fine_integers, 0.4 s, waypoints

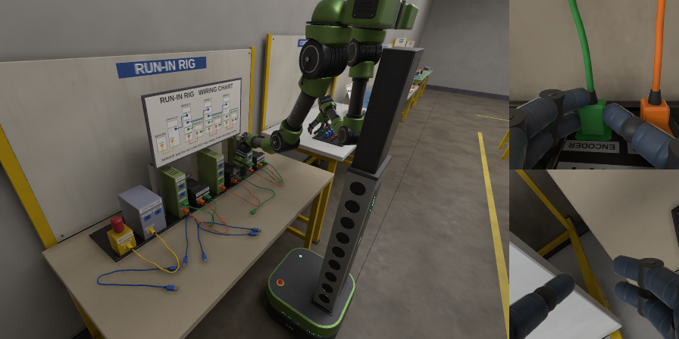R 346 -450 244, 41 8 -91, 41 88 26, 30, tips 0 -24 146, 12 23 146, -12 23 147. L 534 81 57, 3 -13 -99, 16 98 -13, 13, tips 0 15 144, 12 -12 145, -12 -17 147. Base. Camera -267 1067 843, 50 -71 -50, -80 -60 5
34566,-44951,24353,6523,26598,2484,2977,0,-2399,14568,1152,2276,14638,-1151,2301,14700,53376,8079,5696,2404,30857,-2037,1273,0,1527,14383,1152,-1222,14537,-1152,-1691,14700,0,0,0

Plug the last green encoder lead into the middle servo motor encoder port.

34502,-44965,24359,6525,26604,2485,2986,0,-2345,14557,1152,2230,14628,-1151,2236,14699,53349,8117,5723,2407,30881,-2038,3273,0,2516,14539,1152,-2370,14641,-1151,-2435,14642,-26,-2,0
